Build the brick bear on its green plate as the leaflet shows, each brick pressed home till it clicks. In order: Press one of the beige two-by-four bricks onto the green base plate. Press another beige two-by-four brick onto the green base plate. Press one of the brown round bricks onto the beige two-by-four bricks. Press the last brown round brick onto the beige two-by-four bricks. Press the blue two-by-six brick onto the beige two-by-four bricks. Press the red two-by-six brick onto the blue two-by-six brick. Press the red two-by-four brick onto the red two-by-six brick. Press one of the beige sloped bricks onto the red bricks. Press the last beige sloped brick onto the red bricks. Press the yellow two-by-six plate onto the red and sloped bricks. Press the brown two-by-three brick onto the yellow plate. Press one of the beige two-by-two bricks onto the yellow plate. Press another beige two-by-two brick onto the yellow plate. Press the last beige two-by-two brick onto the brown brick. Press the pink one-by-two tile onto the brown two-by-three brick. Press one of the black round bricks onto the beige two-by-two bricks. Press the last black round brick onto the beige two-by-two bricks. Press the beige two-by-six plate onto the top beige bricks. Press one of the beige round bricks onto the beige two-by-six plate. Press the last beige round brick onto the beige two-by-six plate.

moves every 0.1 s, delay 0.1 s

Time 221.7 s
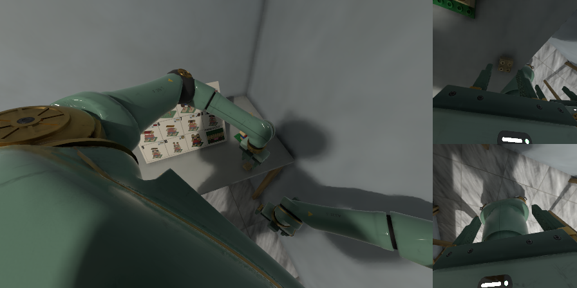C554 R558672274500600500577500436110e600565247 L538647330499600500566501425051e475560345 E540554

hold
hold
L500500500
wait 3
L500507500500500499500
L500515500
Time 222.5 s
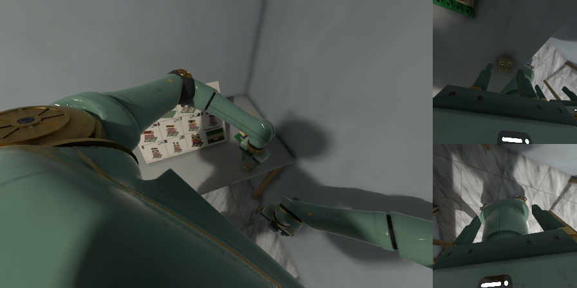C554 R558672274500600500577500436110e600565247 L538647330499600500566501425051e475560345 E540554

L500518500
L500515500
L500511499
L500506499
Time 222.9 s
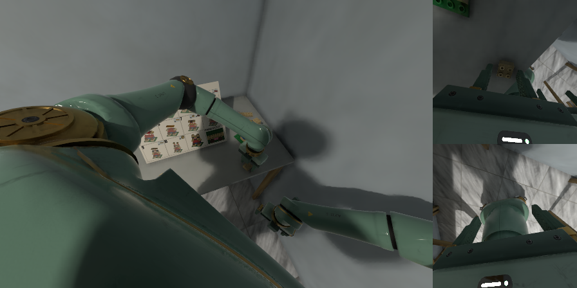C554 R558672274500600500577500436110e600565247 L538654330500600500566500425051e476564343 E540554

hold
hold
L500500500500499500460
L500500500500499500460
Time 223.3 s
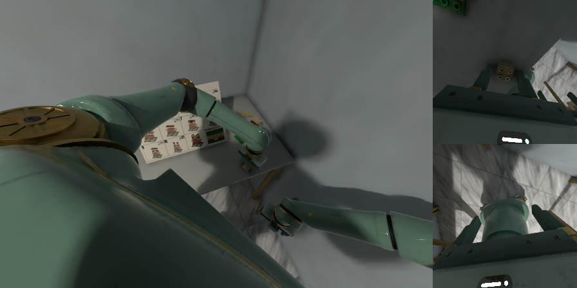C554 R558672274500600500577500436110e600565247 L538655330500600500566500425051e476565342 E540554

L500500500500500500463
hold
hold
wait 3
L499485500
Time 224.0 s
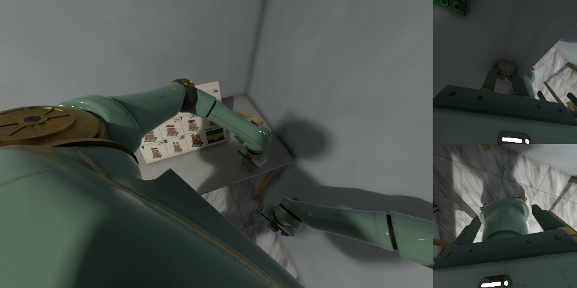C554 R558672274500600500577500436110e600565247 L538655330500600500566500425030e476565342 E540554

L500471501
L501465509500501500500
L503466519
L504465526500502500500
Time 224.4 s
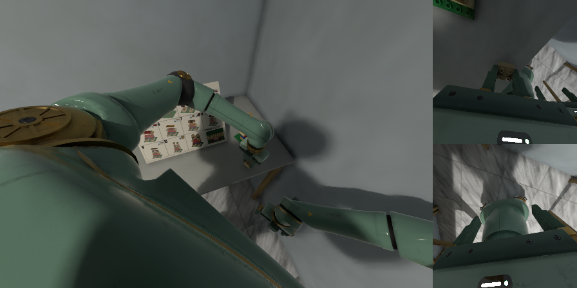C554 R558672274500600500577500436110e600565247 L539646332500600500566500425030e475560345 E540554

L505463530500502500500
L504463532500502501500
L505464534500502501500
L506469538500502500500
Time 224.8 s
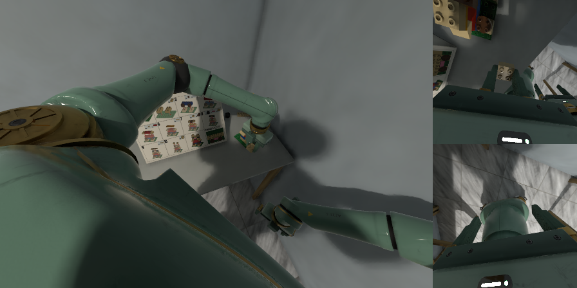C554 R558672274500600500577500436110e600565247 L540631344500600500564500423030e473552348 E540554

L506476542500502500500
L507487546500502500500
L507497546501502500500
L506504540501502500500
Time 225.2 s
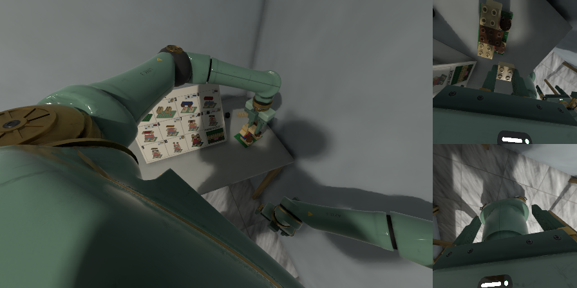C554 R558672274500600500577500436110e600565247 L543621361500600499562499421030e475548348 E540554

L505506531
L503506521501501500500
L502504513
L501503507
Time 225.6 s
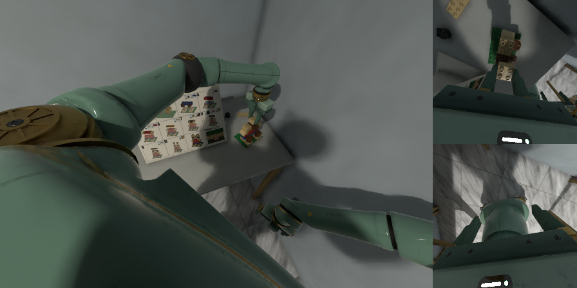C554 R558672274500600500577500436110e600565247 L545623374499600499560499420030e482551345 E540554

hold
L500500501
hold
hold
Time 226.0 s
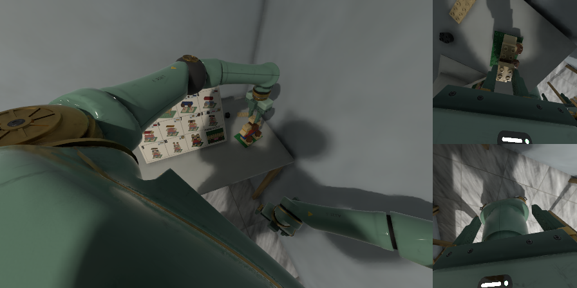C554 R558672274500600500577500436110e600565247 L545624377499600499560500420030e484551344 E540554

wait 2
L500503499
L500507499
L500507500
L500505501501501500500
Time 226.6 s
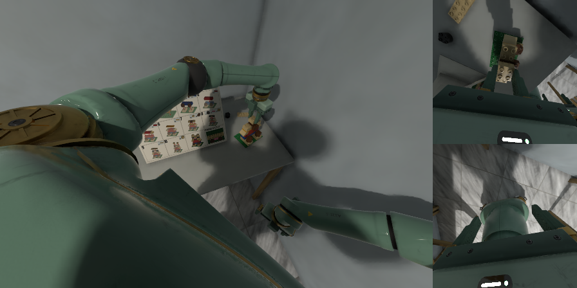C554 R558672274500600500577500436110e600565247 L545626377499600499560500420030e484552344 E540554

L500503500
L500503499500500500500
hold
L500502499
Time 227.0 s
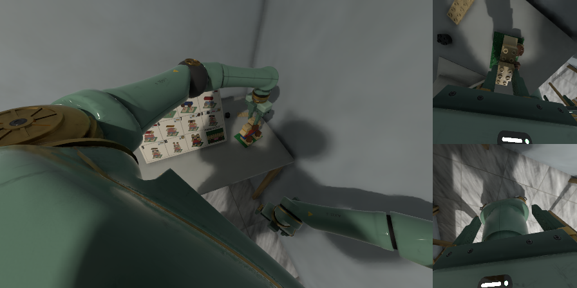C554 R558672274500600500577500436110e600565247 L545627377499600500559500420030e485553343 E540554

L500505499
L500508499
L500510499
hold
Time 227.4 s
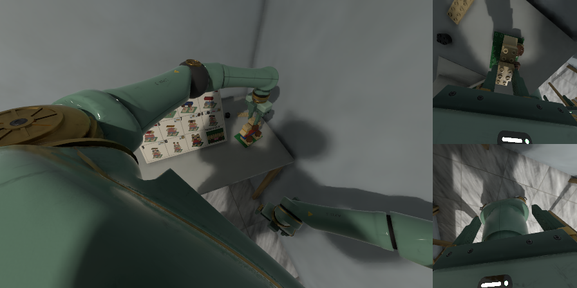C554 R558672274500600500577500436110e600565247 L545627378499600500559500420030e485553343 E540554

L500508499
L500505499
hold
hold
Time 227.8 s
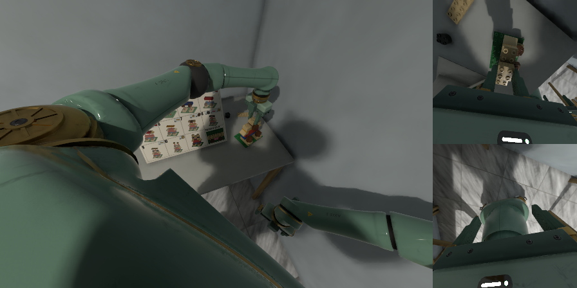C554 R558673274500600500577500436110e600565247 L545627378499600500559500420030e485553344 E540554

hold
L500502499
L500500499
L500496499
L500493499
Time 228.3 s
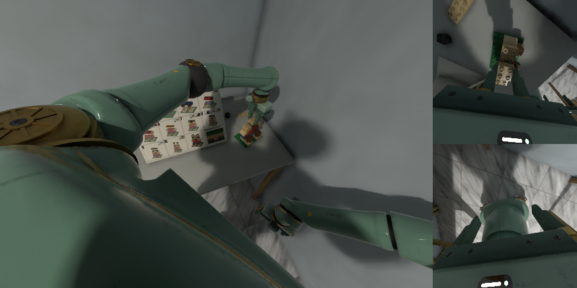C554 R558672274500600500577500436110e600565247 L545627377499600500559500420030e485553343 E540554

hold
hold
hold
hold
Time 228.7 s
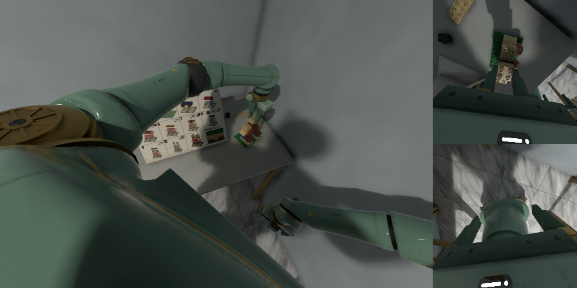C554 R558672274500600500577500436110e600565247 L545626377499600500559500420030e484552344 E540554

hold
L499500500
L499501500
L499502500
L500503499
L500503499
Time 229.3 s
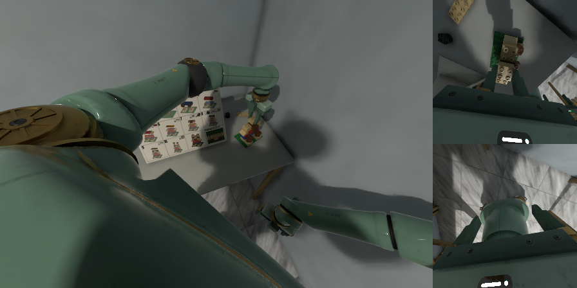C554 R558672274500600500577500436110e600565247 L545626377499600500560500420030e484553344 E540554

L500503500
hold
L501501500
L500501500
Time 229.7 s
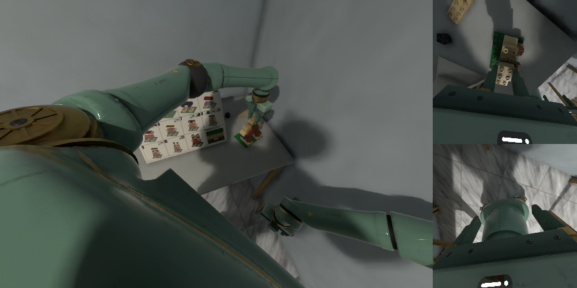C554 R558672274500600500577500436110e600565247 L545627377499600500560500420030e485553343 E540554

L499501500
L498501499
Le498496502
L500501498
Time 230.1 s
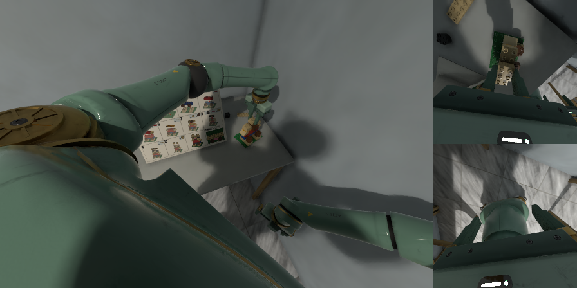C554 R558672274500600500577500436110e600565247 L545627377499600500560500420030e484553343 E540554

L501500499
hold
L500501500
L499504500
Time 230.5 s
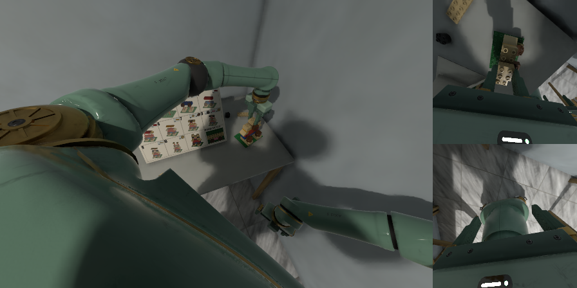C554 R558672274500600500577500436110e600565247 L545627377499600500560500420030e485552344 E540554

L499507500
L499508500
L499507500
L499504500
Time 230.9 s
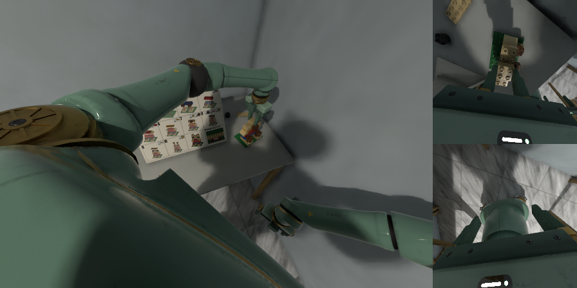C554 R558672274500600500577500436110e600565247 L545628377500600500559500420030e485553344 E540554

L499501500
hold
L499500500
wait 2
L500500500500500500514
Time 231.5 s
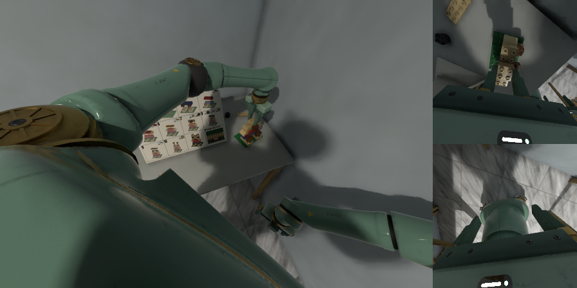C554 R557672274500600500577500436110e600565247 L545628377500600500559500420030e484553344 E540554

L500500500500500500513
hold
hold
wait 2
L500487499
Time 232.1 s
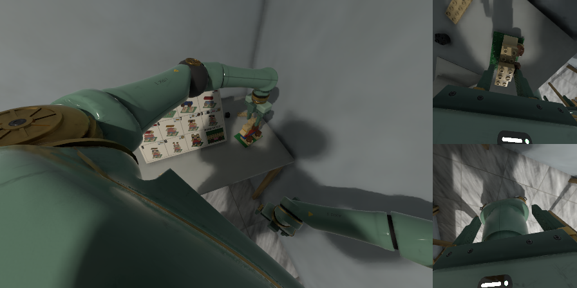C554 R558672274500600500577500436110e600565247 L545628377500600499559500420043e485553343 E540554

L498478498500499500508
L485484489500495500500
L471499477499491500500
L461507469498488500500
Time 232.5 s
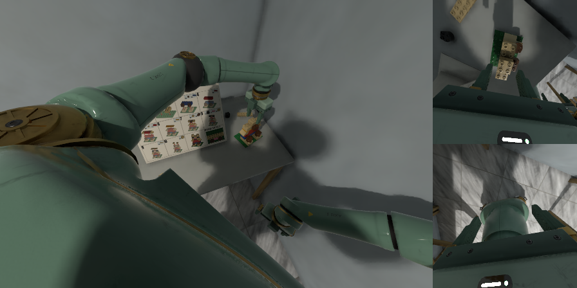C554 R557672274500600500577500436110e600565247 L544623376500600500560500420051e480549346 E540554

L457508466497486500500
L455509464496485500500
L455509463496484500500
L454509463497484500500e455497499
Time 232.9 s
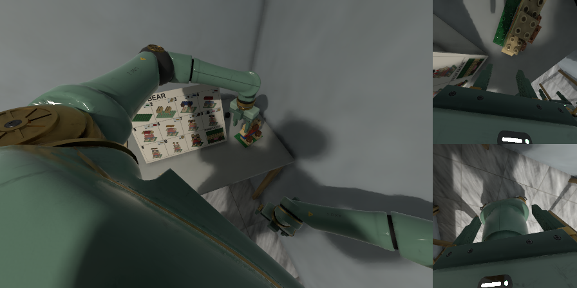C554 R558672274500600500577500436110e600565247 L527625362501600497575498434051e459548350 E540554

L455509463497485501500e457496497
L455510464496485501500e460497495
L455511464496485501500e459500492
L456511464497485501500
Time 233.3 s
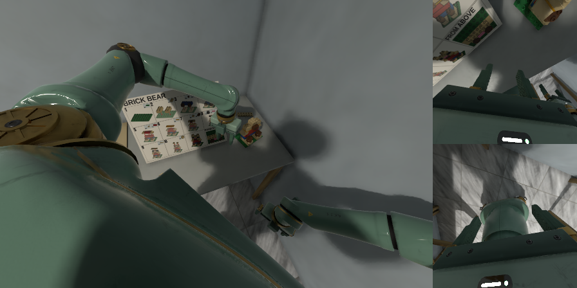C554 R557672274500600500577500436110e600565247 L508629347501600494588496453051e441546349 E540554

L455511463497485501500
L455512464497485501500
L456513465497485501500
L457514465497485502500
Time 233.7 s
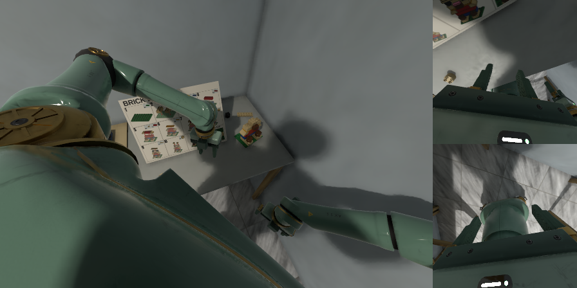C554 R558672274500600500577500436110e600565247 L492633334502600491595495471051e424547343 E540554

L457514465497485502500
L457514465497485501500
L457514465497485501500
L457514465497486502500
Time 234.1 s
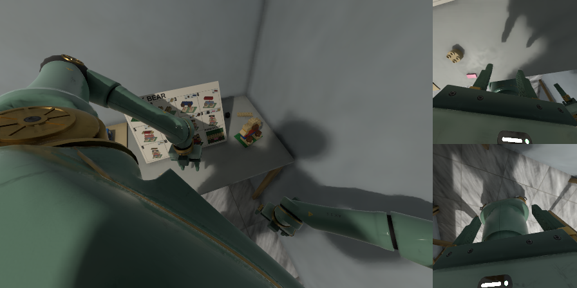C554 R558672274500600500577500436110e600565247 L474639319502599488600497492051e410548335 E540554

L458514466497486502500
L463512471497488502500
L471509477498490501500
L481506484499493501500
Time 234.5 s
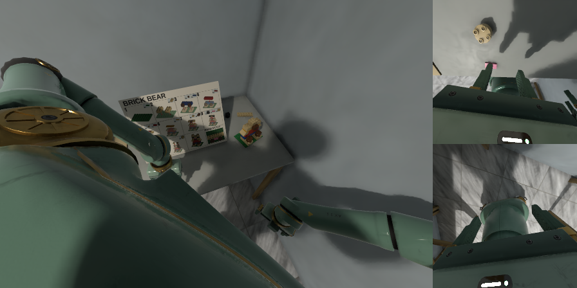C554 R558672274500600500577500436110e600565247 L455646304503599484599499515051e400545327 E540554

L487503489499496501500
L493502495499498501500
L496501498
L499500499
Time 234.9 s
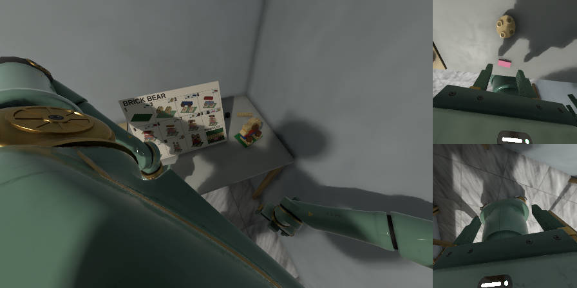C554 R558672274500600500577500436110e600565247 L449647299503598483598500522051e397543325 E540554

hold
hold
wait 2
L500513500
L501524499
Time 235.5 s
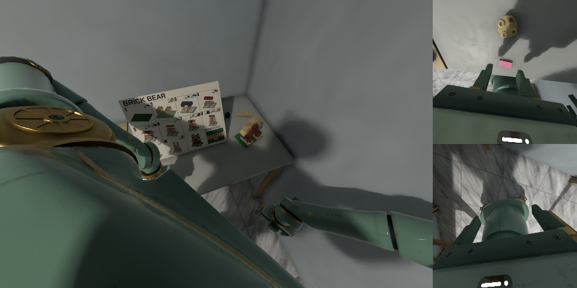C554 R558672274500600500577500436110e600565247 L449648299503598483597501522051e397543325 E540554

L501520499
L500508500
L500503500
L500503500
